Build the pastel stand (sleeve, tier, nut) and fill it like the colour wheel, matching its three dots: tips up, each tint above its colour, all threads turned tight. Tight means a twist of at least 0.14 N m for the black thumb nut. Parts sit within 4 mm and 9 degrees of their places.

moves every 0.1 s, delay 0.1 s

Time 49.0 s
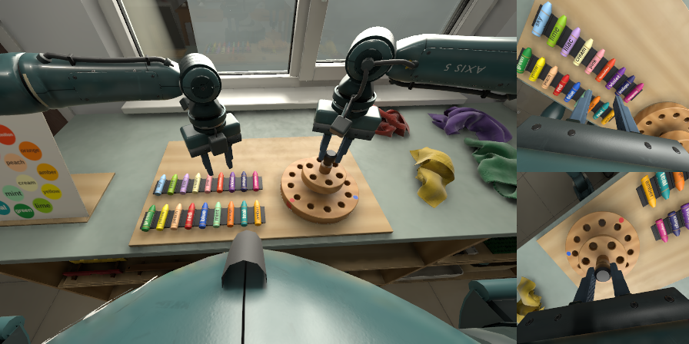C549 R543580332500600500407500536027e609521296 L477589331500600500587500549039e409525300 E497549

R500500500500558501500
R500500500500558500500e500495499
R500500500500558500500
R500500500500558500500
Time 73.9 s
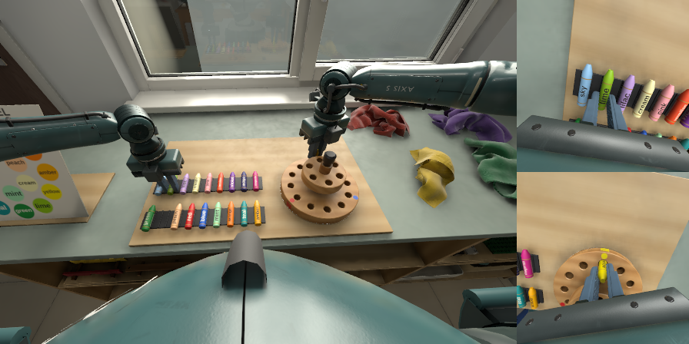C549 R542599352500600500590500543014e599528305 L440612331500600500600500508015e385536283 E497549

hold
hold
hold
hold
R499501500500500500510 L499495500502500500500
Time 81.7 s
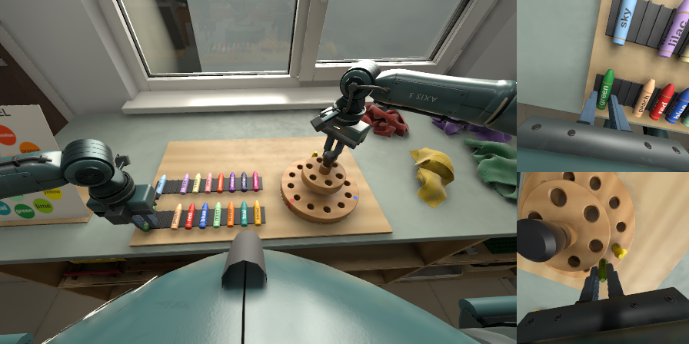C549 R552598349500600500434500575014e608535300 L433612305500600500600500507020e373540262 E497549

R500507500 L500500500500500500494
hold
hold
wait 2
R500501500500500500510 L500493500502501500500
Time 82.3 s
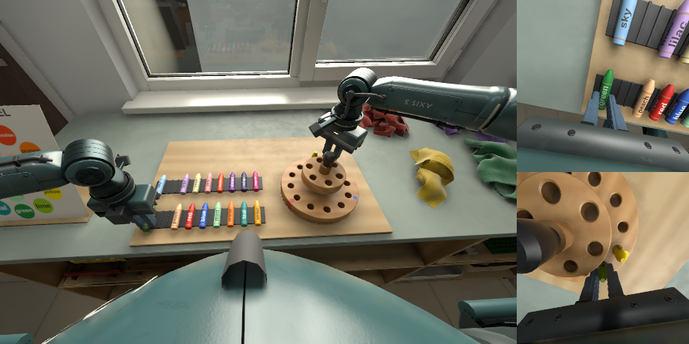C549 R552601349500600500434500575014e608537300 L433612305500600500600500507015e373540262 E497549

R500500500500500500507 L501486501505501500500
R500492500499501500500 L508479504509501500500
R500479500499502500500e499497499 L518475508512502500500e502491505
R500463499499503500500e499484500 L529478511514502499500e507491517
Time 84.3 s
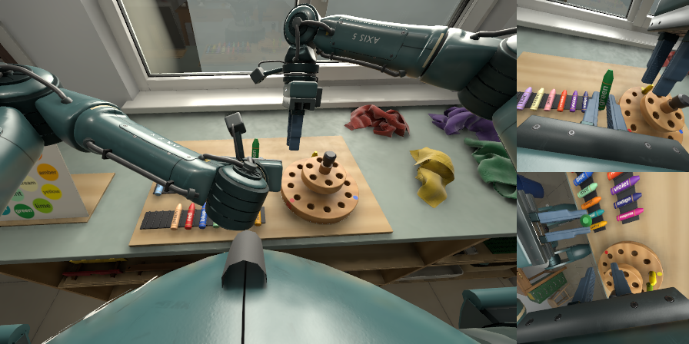C549 R519572332497589454503546589029e581525313 L502577328508555583600500491015e428532308 E497549

R483499498 L515498500502501500500
R488499501 L508500499
R492500501 L505500499
L503500500
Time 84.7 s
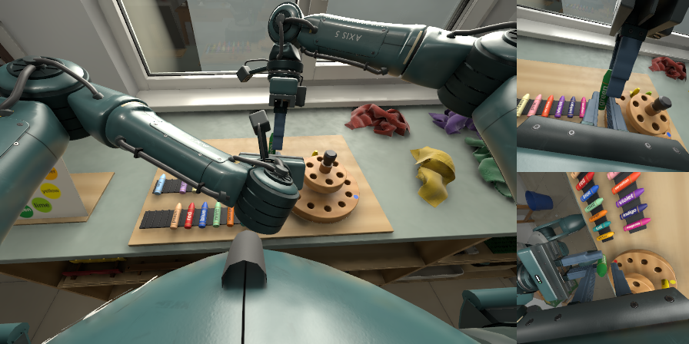C549 R510570331495587450509550586029e575525314 L510575329509550586599500489015e436532309 E497549

R499500500 L502500500
hold
R499500500
hold
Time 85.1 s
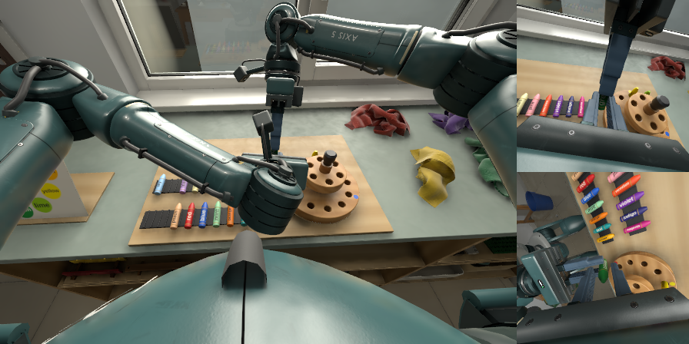C549 R510570331494587450509550586029e575525314 L510575328509550586599500489015e437532309 E497549

hold
R501500501500500500481
R501499501
hold
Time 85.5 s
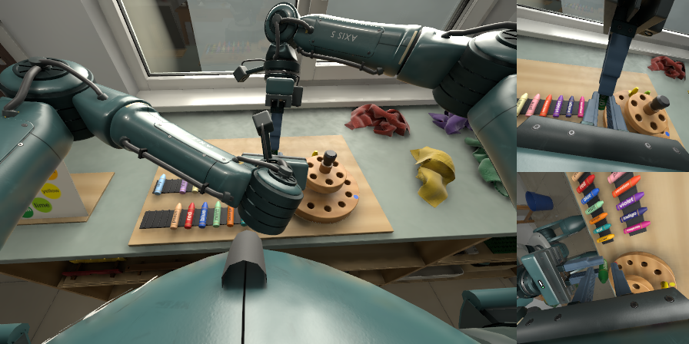C549 R510571331494587450509550586026e574525315 L510575328509550586599500489015e437532309 E497549

hold
R500500500500500500494
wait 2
L500500500500500500510
L500500500500500500507
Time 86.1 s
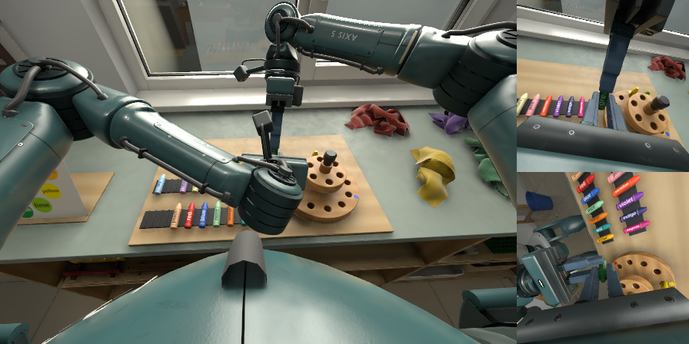C549 R510570331494587450509550586014e574525315 L510575329509550586599500489016e437532309 E497549

hold
hold
R500499502 L499498497
R500498505 L499495491
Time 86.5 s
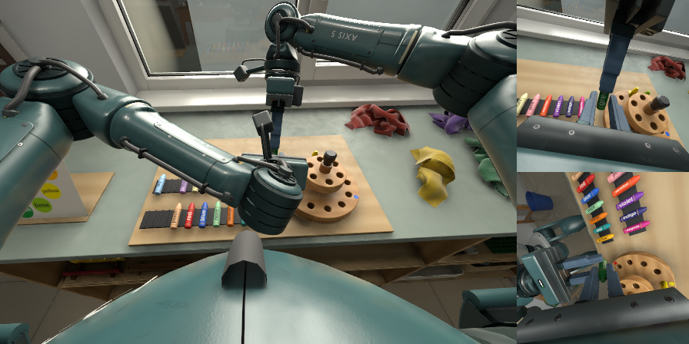C549 R510570331494587450509550586014e574525315 L510575328509550586599500489022e437532309 E497549

R511495507503498500500 L496498488496499500500
R530489508509495500500 L492508488488498500500
R545484509514493501500 L489515490483497501500
R549483510515492501500e542484482 L488517490481497501500e484509499
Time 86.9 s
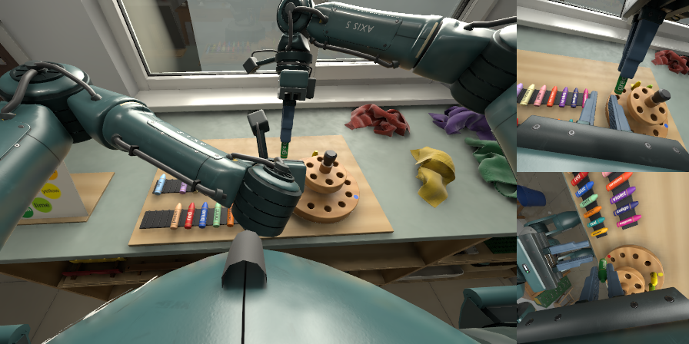C549 R518567334496591458505542591014e578524313 L508576324508560580600499491022e436533309 E497549

R549486510515491500500e540487480 L488517490481497500500e484508498
R549489510515491499500e539492478 L488517490481497500500
R549493510515492500500e538496476 L488517490481498501500
R550497510515492500500 L488516489481498501500
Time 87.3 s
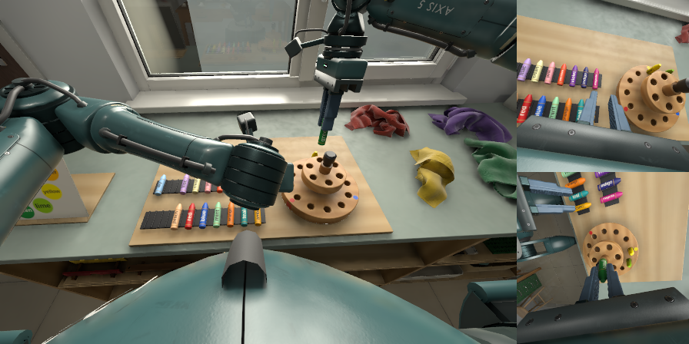C549 R540562339499598479492521598014e596519305 L503584319504580560600498496022e429538308 E497549

R545504509514492500500 L488516488481497500500
R537513508512493500500 L488516489481497500500
R525525506508496500500 L488515489481497501500
R512535503 L489515489481497501500
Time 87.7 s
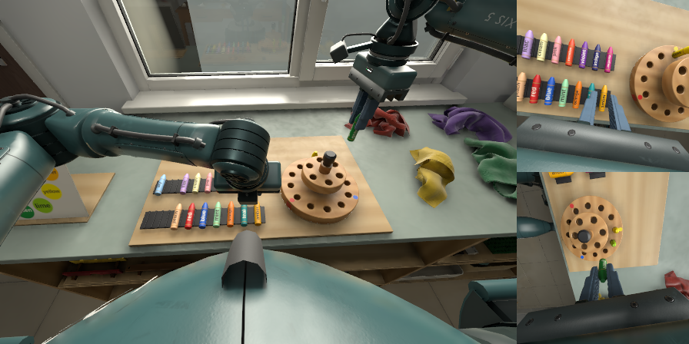C549 R558567343499600499481501598014e614523293 L497592314501595532600498501022e421544306 E497549

R504540501 L489515490482497500500
R500541500 L490517490482497500500
R500537500 L493519492484498501500
R500529500e501507500 L496521494488498501500
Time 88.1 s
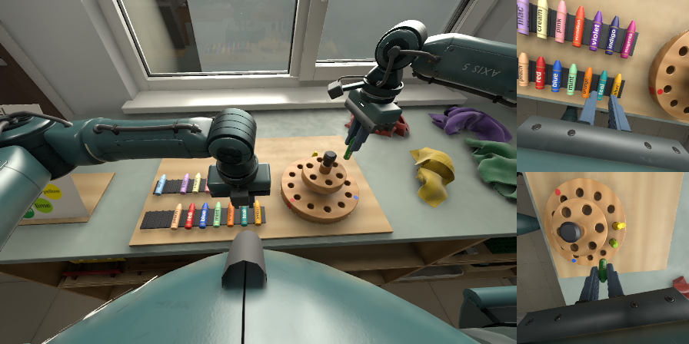C549 R559584343500600499481501598014e615530292 L493599310500600507600500506022e417550304 E497549

R500518500 L497517497493499500500
L498508499
hold
R500500500 L501500500500500500500
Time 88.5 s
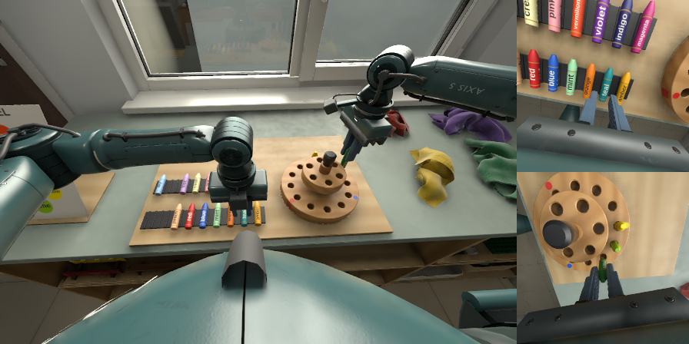C549 R559589343500600500481500598014e615531292 L492604309500600500600500506022e417553303 E497549

hold
hold
hold
R499508500 L501508499500499500500
R499515500 L502516499
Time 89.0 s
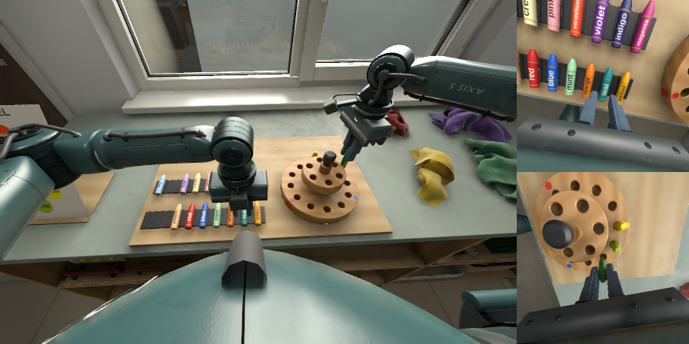C549 R559589343500600500481500598014e615531292 L492604309500600500600500506022e417553303 E497549

R499516500 L502518499
R500513500 L501514499
R500512500 L500508500e500500500
R500512500 L500504500500500500489
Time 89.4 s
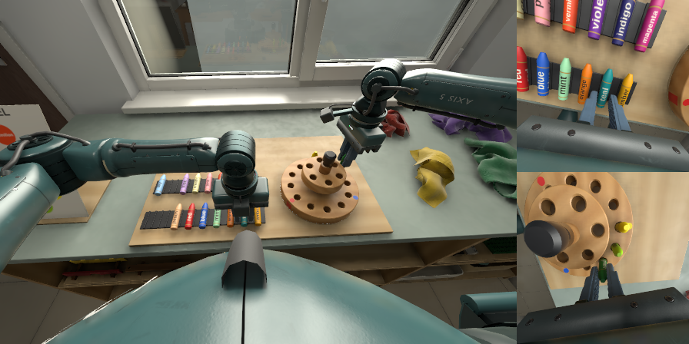C549 R559596343500600500481500598014e615534293 L493611308500600500600500507022e417556302 E497549

R500512500
R500512500
R500508500 L500500500500500500494
hold
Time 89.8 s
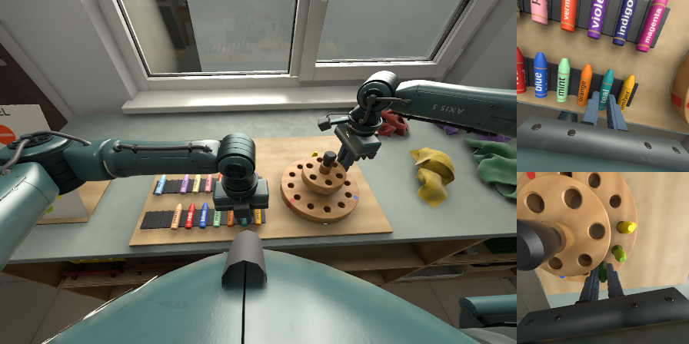C549 R559601343500600499481500598014e615535293 L493612308500600500600500507015e417556303 E497549

hold
R500502500500500500510 L500490501503500500500
R500500500500500500507 L501480503507501500500
R500491500 L503475506512502500500
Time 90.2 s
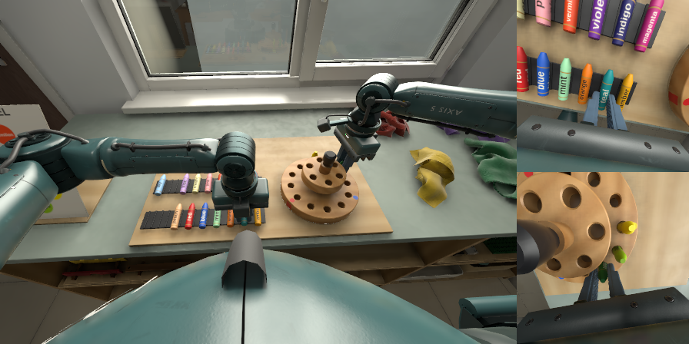C549 R559601343500600500481500598021e615535293 L493609308500600503600500507015e417555303 E497549

R500477499 L505475509515503500500
R501462499499501500500 L506478512518503500500
R500450499498501500500 L508481514519503499500
R495446499497501500500e494477503 L508482515519503499500
